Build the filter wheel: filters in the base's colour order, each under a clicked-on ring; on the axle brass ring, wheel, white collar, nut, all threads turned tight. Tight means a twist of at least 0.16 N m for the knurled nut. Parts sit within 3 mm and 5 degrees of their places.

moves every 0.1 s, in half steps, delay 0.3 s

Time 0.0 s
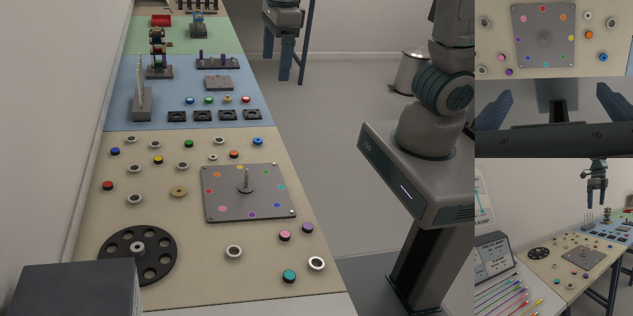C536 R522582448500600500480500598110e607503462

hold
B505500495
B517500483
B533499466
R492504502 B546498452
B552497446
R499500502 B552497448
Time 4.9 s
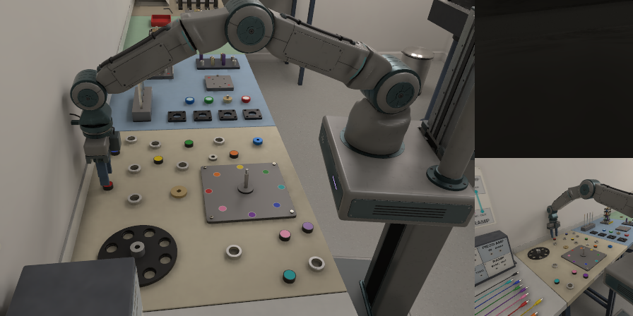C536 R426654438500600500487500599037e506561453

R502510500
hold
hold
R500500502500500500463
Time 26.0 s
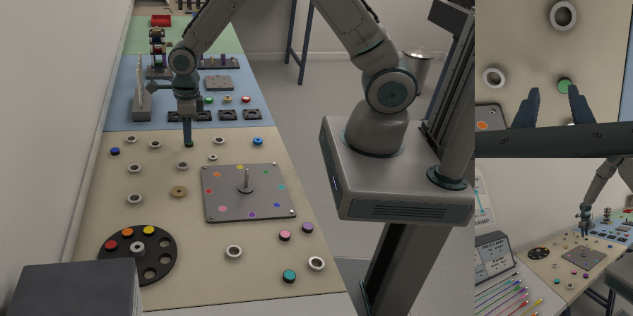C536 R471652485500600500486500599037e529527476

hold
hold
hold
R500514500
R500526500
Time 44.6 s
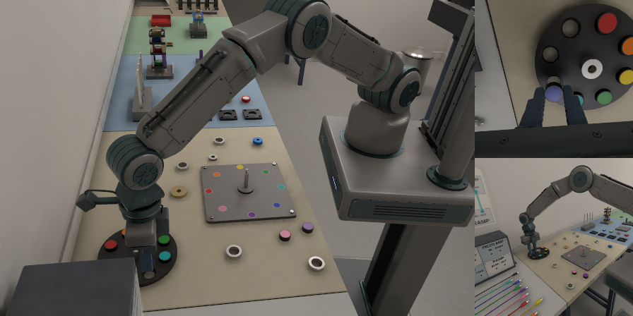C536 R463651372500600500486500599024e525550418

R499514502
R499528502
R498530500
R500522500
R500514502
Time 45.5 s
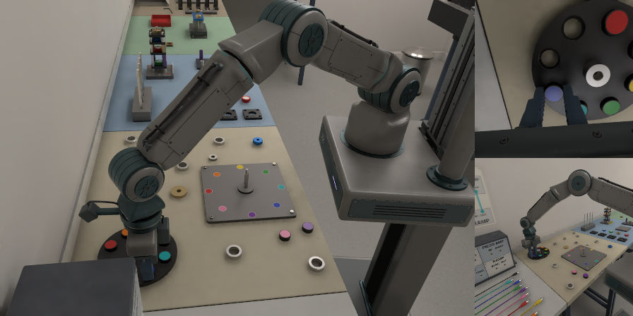C536 R463657373500600500486500599024e524553417

hold
hold
hold
hold
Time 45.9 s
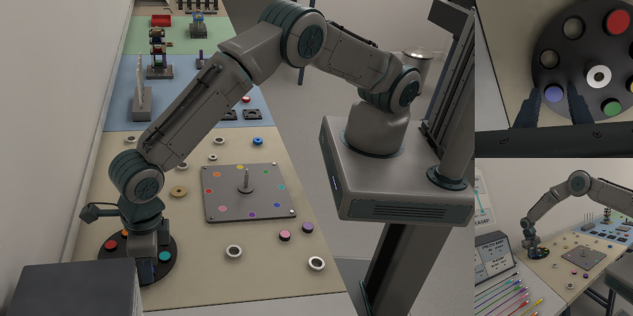C536 R463658373500600500486500599030e524554417

R505480503
R514462507
R545460518
R580470533500500498507
R598478541
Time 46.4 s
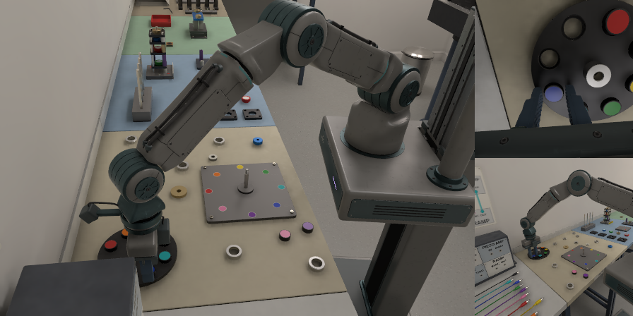C536 R463655373499600500486500599030e525550418

R600486542
R600494542
R600496542
R603498544502500500500
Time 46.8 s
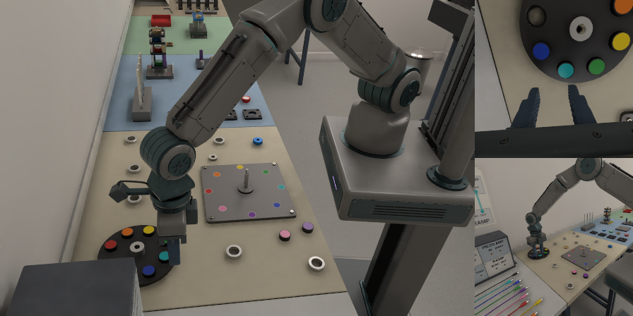C536 R478649379500600499486501599037e533537422

R603500544
R600502542
R600502542
R600504542
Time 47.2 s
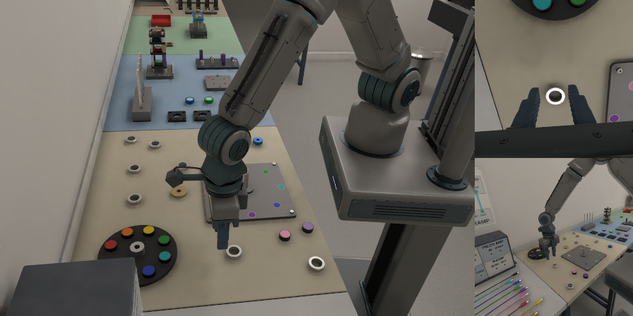C536 R500648388500600500486500599037e545525427

R600506542
R598510541
R592512540
R573514532
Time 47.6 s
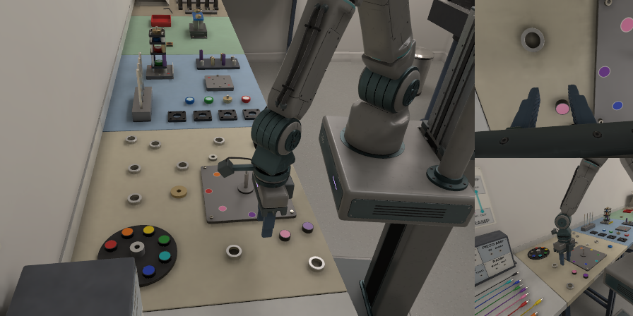C536 R522649397500600500486500599037e556516431

R553514523
R529512512
R512508506
hold
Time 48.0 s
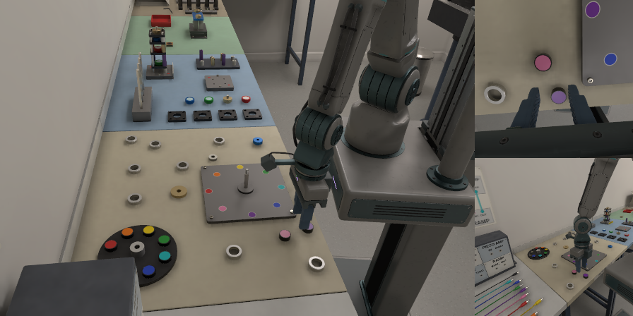C536 R541651405500600500486500599037e564512433

hold
hold
R500512498
R500524498
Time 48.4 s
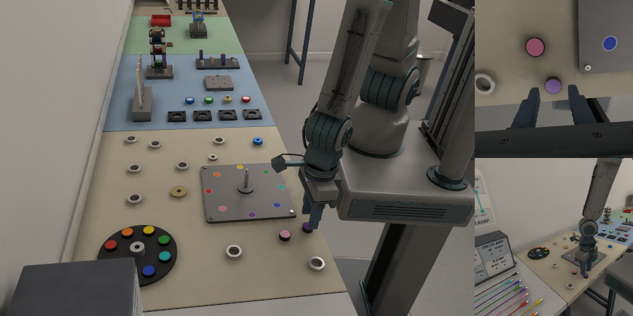C536 R545653407500600500486500599037e565512432

R500526500
R500518500
R500510502
hold
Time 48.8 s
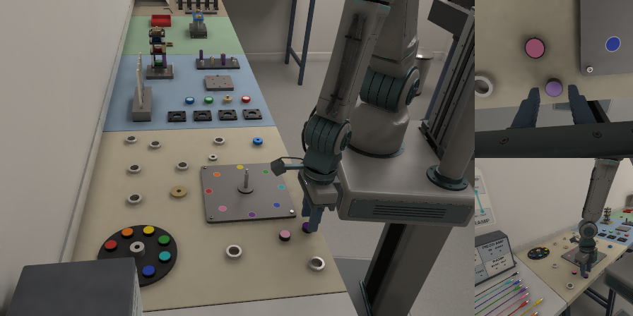C536 R545657407500600500486500599037e562515429

R500500500
R500498500500500500463
hold
R500500500
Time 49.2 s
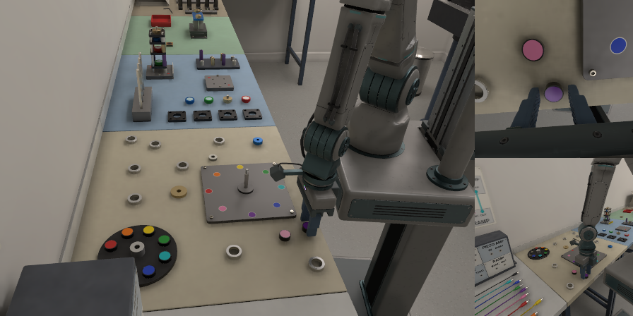C536 R545659407500600500486500599037e561516427

hold
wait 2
R493484497
R480468492
R450464481
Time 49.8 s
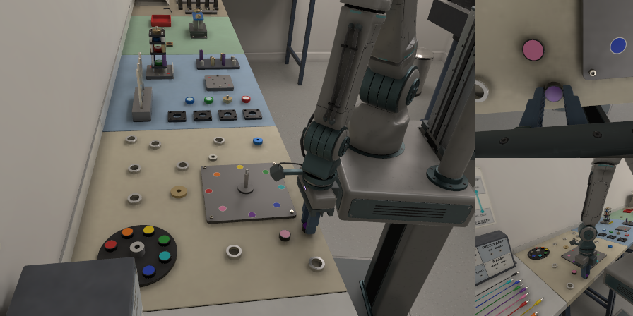C536 R545658407500600500486500599024e561516428

R419470468
R403476461
R401482462
R401484462
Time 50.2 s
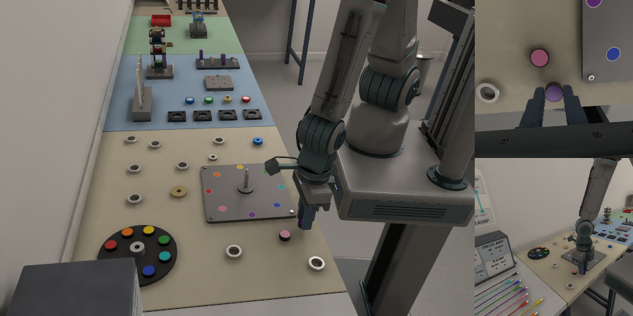C536 R540653405500600500486500599024e562514431

R401488462
R401490462
R401492462
R400494460
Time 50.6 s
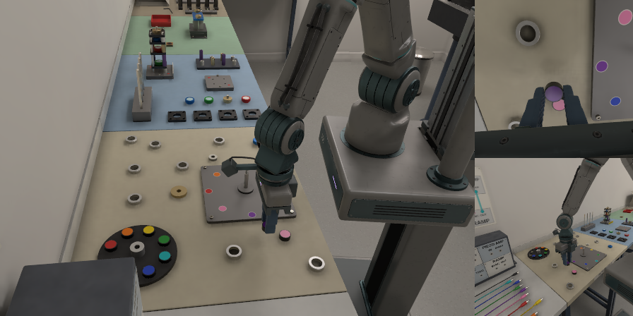C536 R518649396501600500486500599024e554517431

R400496460
R399496462
R399498462
R399500462
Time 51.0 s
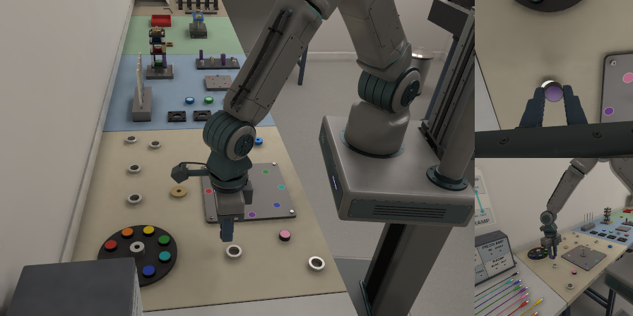C536 R494647387501600501486500599024e541528426

R401504462
R405508461
R409510464
R428514472
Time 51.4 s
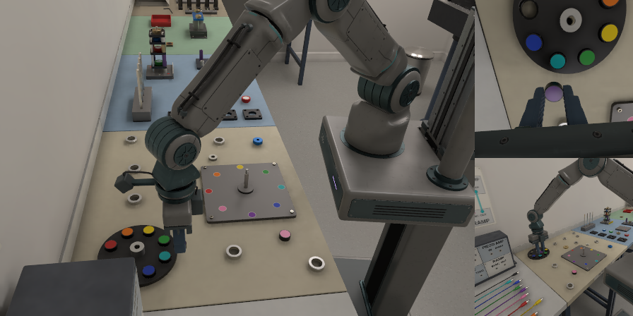C536 R474646380501600501486499599024e532538423

R448518481
R473514488
R491508496
R498502499498500500500
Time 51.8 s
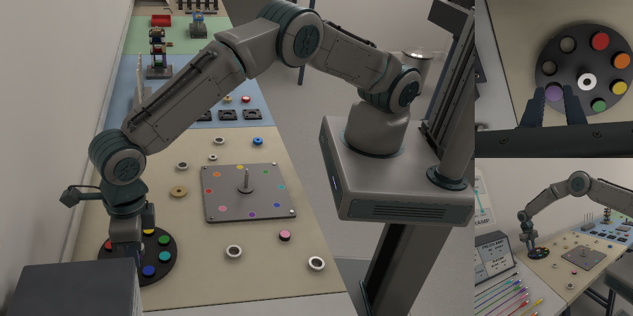C536 R455649372501600501486499599024e522556418

R500500500
hold
hold
hold
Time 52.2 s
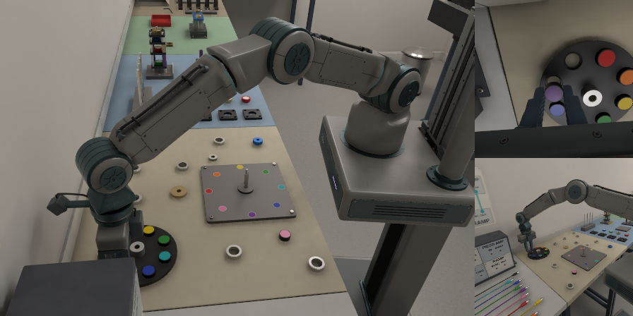C536 R452651371500600500486500599024e520561417

hold
R500514500
R500526500
R500528502
R500522502
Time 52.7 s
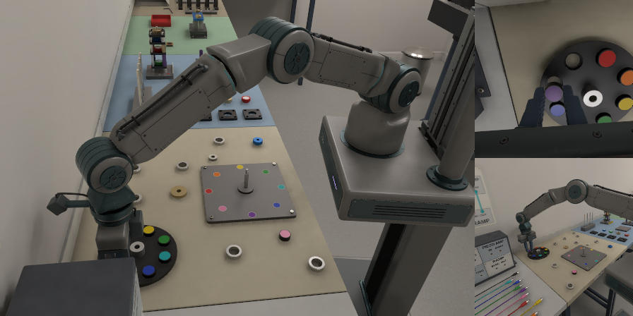C536 R452651371500600500486500599024e519562417

R500514500
R500508500
hold
R500504500500500500510
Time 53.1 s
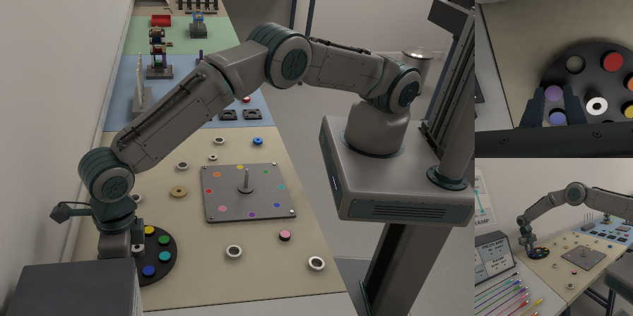C536 R452657371500600500486500599024e519564417

R500504500500500500506
hold
hold
hold
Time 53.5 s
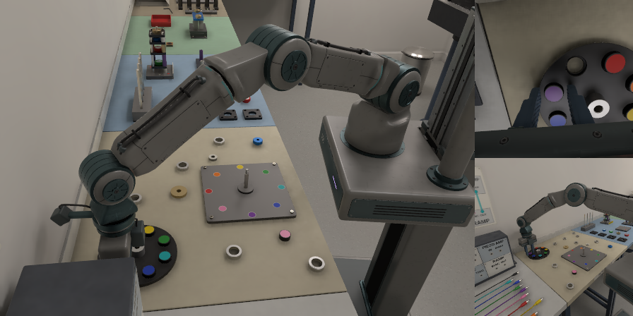C536 R452658371500600500486500599033e519564417

hold
R502480501
R512462506
R543460517
R576468527500500500507
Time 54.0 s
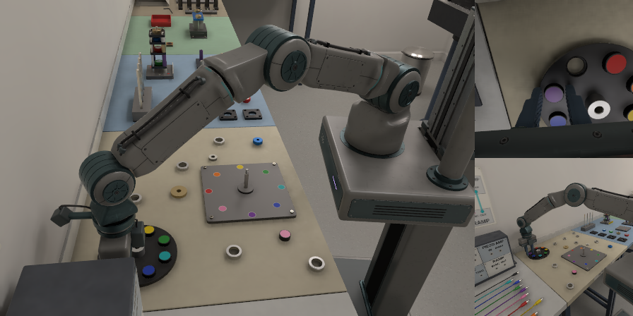C536 R452658371500600500486500599030e519565417

R594476534
R599486537
R599494538
R599496538
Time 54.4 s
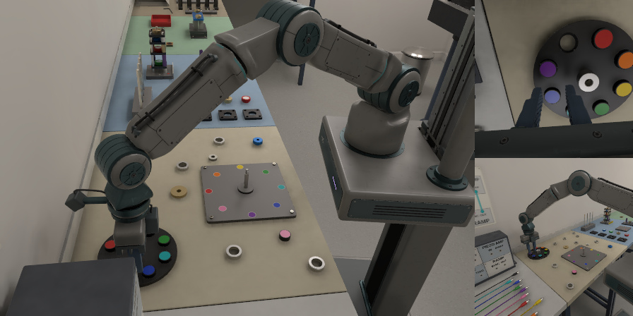C536 R461650374500600500486500599035e524551420

R599498538
R599500538
R599502538
R599504538
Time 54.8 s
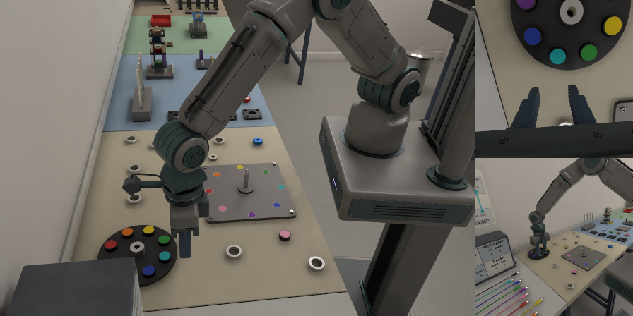C536 R482648382499600499486501599037e536533424

R599506537
R597506537
R595508535
R588512533
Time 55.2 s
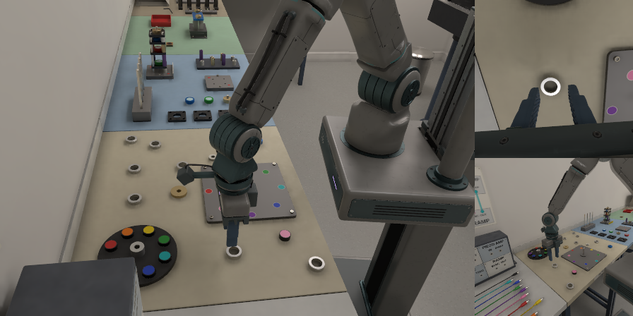C536 R504649390500600499486501599037e547523428

R568514527
R548514520
R527510512
R511508504
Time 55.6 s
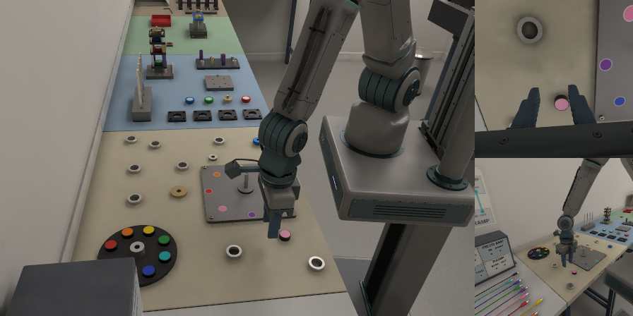C536 R527651398500600499486501599037e557516431

R502504500
hold
hold
R500512502
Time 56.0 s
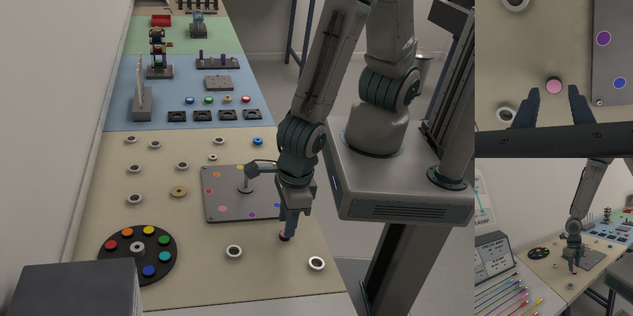C536 R532653400500600499486501599037e558516430

R500524500
R500526500
R500518500
R500508502
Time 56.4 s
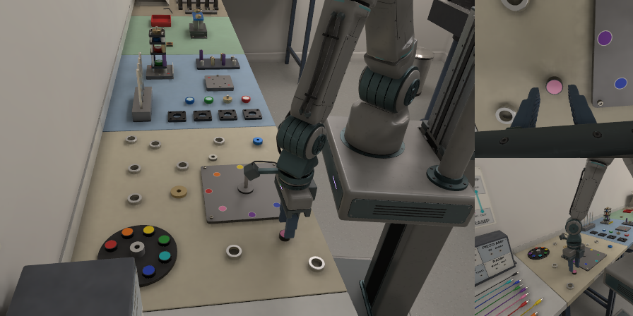C536 R532654400500600499486501599037e558516429

hold
hold
R500500500500500500463
hold
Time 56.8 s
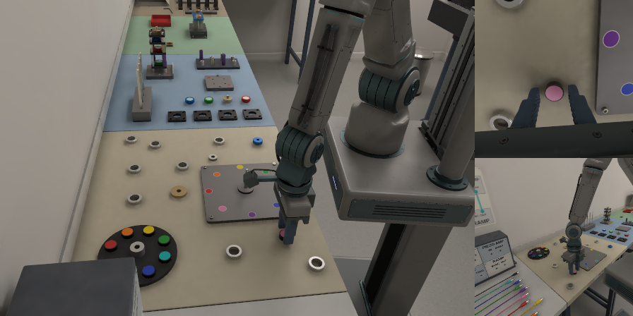C536 R532658400500600500486500599037e555519427

hold
hold
hold
hold
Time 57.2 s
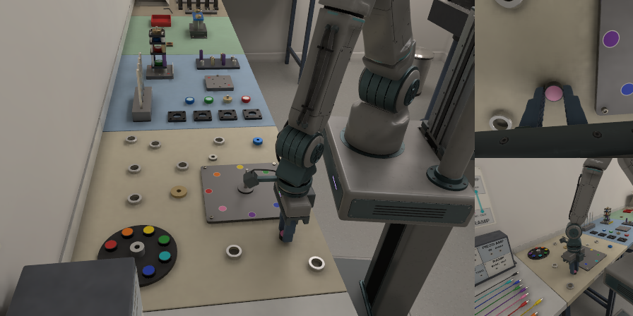C536 R532658400500600500486500599024e555519427

R489486498
R474472494
R441470485
R412474475
R397480473
R395482473
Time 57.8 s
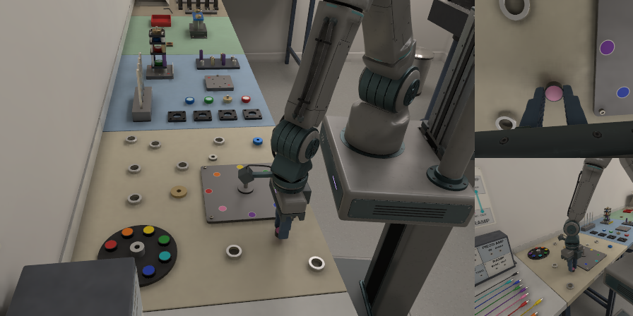C536 R528654399500600500486500599023e556518429

R395484471
R395488471
R395490471
R393490472
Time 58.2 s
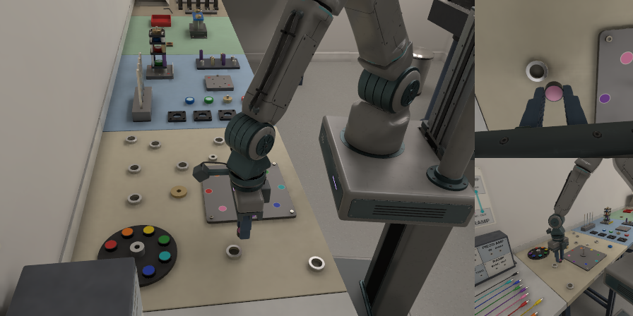C536 R505650394500600500486500599023e548521430

R393492472
R395494471
R395496471
R393498472
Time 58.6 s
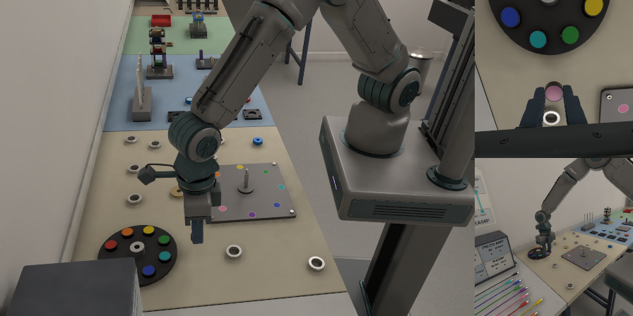C536 R479648387501600500486500599023e534533427

R395502473
R401506474
R421512477
R443516485
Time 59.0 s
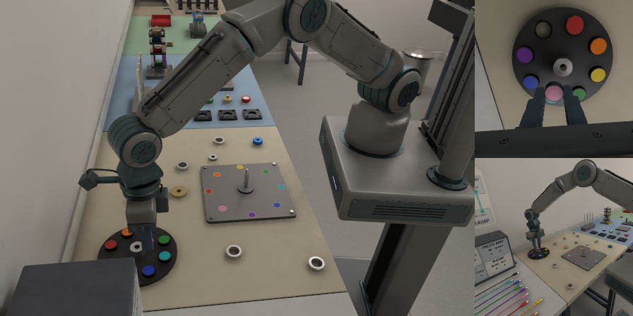C536 R456647381501600500486500599023e522550423

R469514491
R489508496
hold
R500500500
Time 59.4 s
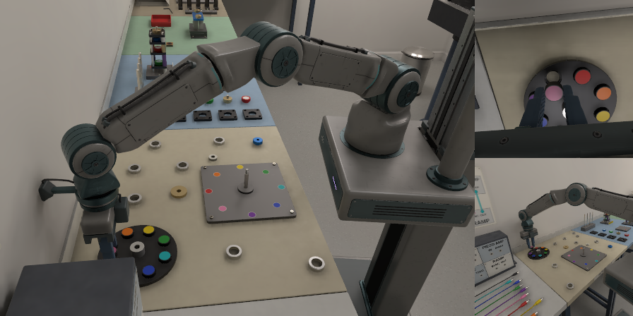C536 R444650377501600500486500599023e516565421

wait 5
R502498500
hold
hold
hold
